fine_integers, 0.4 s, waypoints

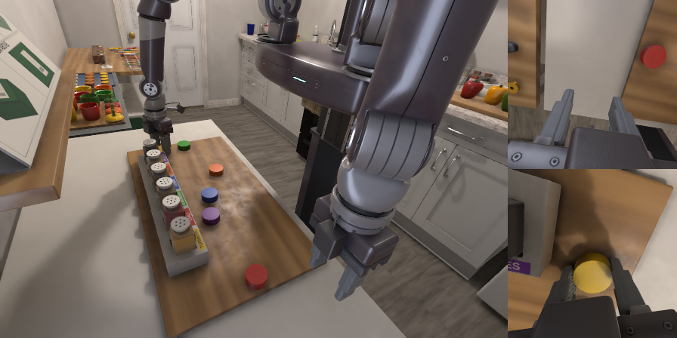R 423 -290 31, 0 0 -100, 42 -91 0, 46. L 298 401 164, 0 0 -100, 0 -100 0, 47. Base. Camera 525 525 495, -43 -71 -57, -88 47 7
42310,-28956,3052,30635,6824,-26,4609,29828,40056,16363,-31372,10,15,4671,0,0,0

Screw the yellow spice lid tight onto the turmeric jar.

42449,-27622,10416,30251,8281,30,4017,29819,40030,16380,-31376,10,9,4671,9,-10,-3
